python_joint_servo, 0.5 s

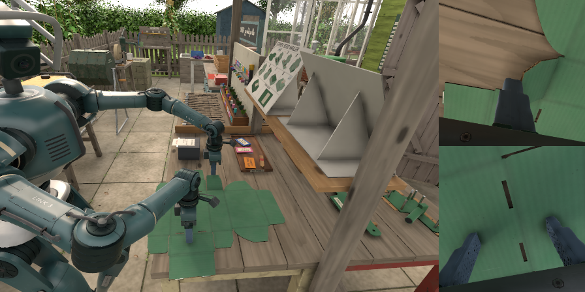R joints 75 27 -91 87 -104 81 -119, 484 -101 15, 1 0 -100, 1 -100 0, 80. L joints 88 22 -104 60 -85 77 -141, 587 172 57, 0 1 -100, 4 -100 -1, 0. Torso joints 423. Base. Camera 498 -664 648, 11 87 -48, 99 -10 5
right.servo_j([1.301, 0.467, -1.590, 1.514, -1.808, 1.417, -2.082])
right.gripper.move(0.080)
left.servo_j([1.531, 0.391, -1.810, 1.044, -1.479, 1.336, -2.457])
left.gripper.move(0.000)
torso.move(0.423)
base.move(0.000, 0.000, 0.000)

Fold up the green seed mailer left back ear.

right.servo_j([1.278, 0.454, -1.606, 1.486, -1.824, 1.392, -2.090])
left.servo_j([1.470, 0.257, -1.750, 0.944, -1.418, 1.262, -2.443])
torso.move(0.426)
base.move(0.000, 0.000, -0.001)
